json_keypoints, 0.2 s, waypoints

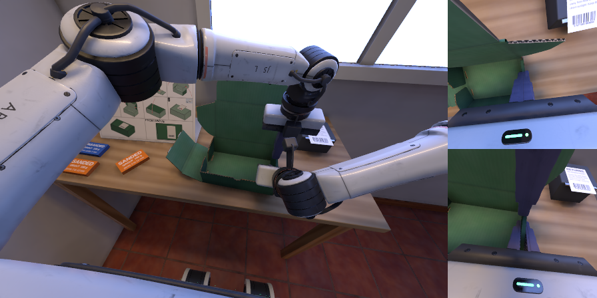R 464 -113 828, 71 -5 -70, -7 -100 0, 9. L 477 -109 890, 9 -1 -100, -6 -100 1, 0. Base. Head 8 47. Camera 145 12 1245, 68 10 -73, 14 -99 0
{"right": {"points": [378.5, -106.8, 912.5, 464.6, -98.3, 828.0, 462.7, -127.4, 828.1]}, "left": {"points": [466.4, -107.3, 1009.7, 476.6, -119.0, 890.3, 477.9, -99.1, 890.2]}, "base": [0.0, 0.0, 0.000], "head": [0.141, 0.820]}

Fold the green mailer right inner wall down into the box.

{"right": {"points": [380.7, -107.8, 898.7, 466.9, -93.0, 814.2, 464.4, -132.1, 814.0]}, "left": {"points": [466.2, -107.7, 991.7, 476.7, -119.0, 872.3, 477.8, -99.1, 872.2]}}
